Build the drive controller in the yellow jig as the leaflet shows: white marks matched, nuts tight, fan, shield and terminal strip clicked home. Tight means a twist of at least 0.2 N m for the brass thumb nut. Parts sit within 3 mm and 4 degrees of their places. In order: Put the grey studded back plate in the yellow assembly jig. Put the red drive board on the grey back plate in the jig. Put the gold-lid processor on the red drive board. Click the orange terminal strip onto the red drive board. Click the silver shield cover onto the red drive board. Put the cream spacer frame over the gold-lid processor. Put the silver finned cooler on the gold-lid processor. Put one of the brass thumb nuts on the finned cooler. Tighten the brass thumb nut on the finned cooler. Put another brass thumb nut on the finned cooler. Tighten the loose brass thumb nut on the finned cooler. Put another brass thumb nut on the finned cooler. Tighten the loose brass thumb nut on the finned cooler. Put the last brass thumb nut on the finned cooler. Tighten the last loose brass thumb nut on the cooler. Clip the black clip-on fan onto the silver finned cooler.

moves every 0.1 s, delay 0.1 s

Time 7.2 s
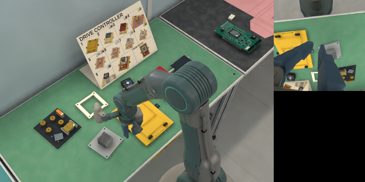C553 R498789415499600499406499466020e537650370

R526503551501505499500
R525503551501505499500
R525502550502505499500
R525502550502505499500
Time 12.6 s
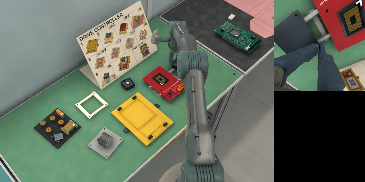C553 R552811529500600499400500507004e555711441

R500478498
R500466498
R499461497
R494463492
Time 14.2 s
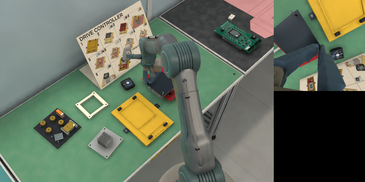C553 R513800485500600500400500507004e535674413

R464506458500501500500
R464507458
R464507459
R469508464
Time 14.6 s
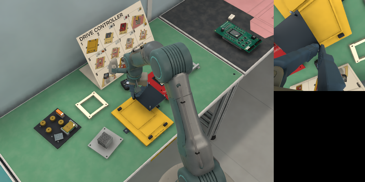C553 R498803467500600500400500508004e526671406

R476509471
R486510483
R495510492
hold
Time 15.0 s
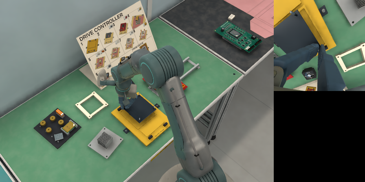C553 R489808457500600500400500508004e521672404

R501500499
hold
R500499499500500499500
hold
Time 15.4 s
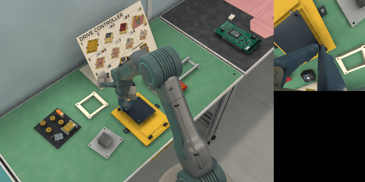C553 R489809457500600500400500508004e521672404

hold
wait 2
R501498500
hold
R501498500
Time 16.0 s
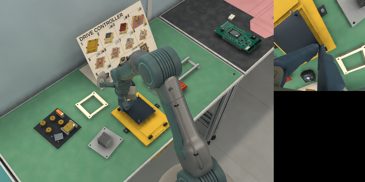C553 R489809457500600500400501508004e521672404

hold
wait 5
R499501495
R497504492501499500500
R497505492
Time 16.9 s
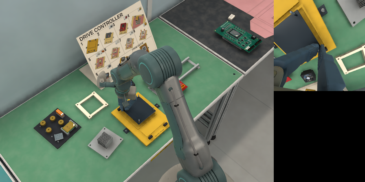C553 R488810456500600500400500508004e520672404

R498504495
R500504498
R501503500
R501502499
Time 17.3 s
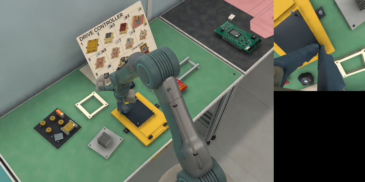C553 R488813455500600501400500507004e519673405

R500500499
hold
hold
R500500499500500500510
R500500499500500500508
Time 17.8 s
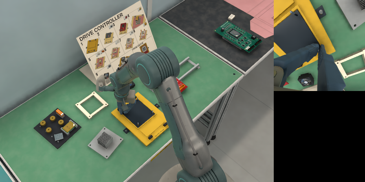C553 R488813455500600501400500507004e519673405

hold
hold
R500498499
R498497499
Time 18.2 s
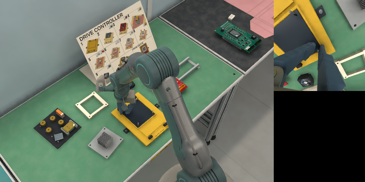C553 R487813455500600500400500507014e519674405

R497497499
hold
hold
hold
R500490500
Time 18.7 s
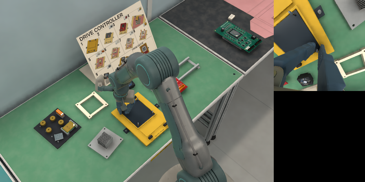C553 R487813455500600500400500507014e519674405

R500479500
R501469499
R505466500500499500538
R518472507500494501500
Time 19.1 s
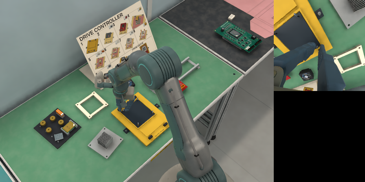C553 R487804455500600501400500507014e523668399

R532482514500489501500
R543491519499486501500
R548496521499485502500
R550499522500484502500
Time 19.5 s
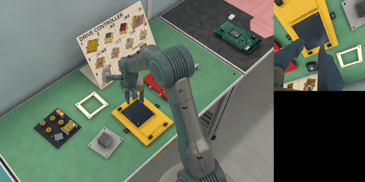C553 R501797461498600500401498490052e533665401

R551500521500484501500
R550500521500484501500
R550499521500484501500
R550499521499484500500
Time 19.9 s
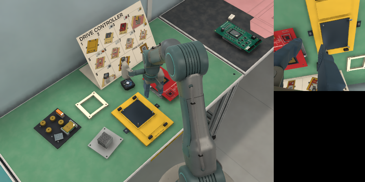C553 R523797471494600498406494466052e544666407

R549499521499484500500
R549499520499483501500
R548499520500484501500
R543499517500486500500
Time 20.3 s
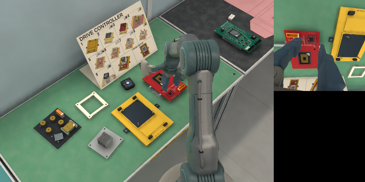C553 R544797481493600495417491444052e555671413

R535499514499489500500
R524498509499492499500
R515499505500495499500
R506499501
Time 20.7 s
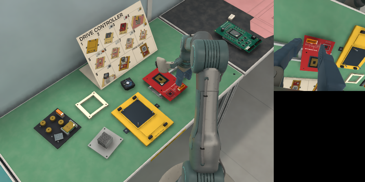C553 R557797487493599493427490432052e560674417

hold
R500498499
hold
hold
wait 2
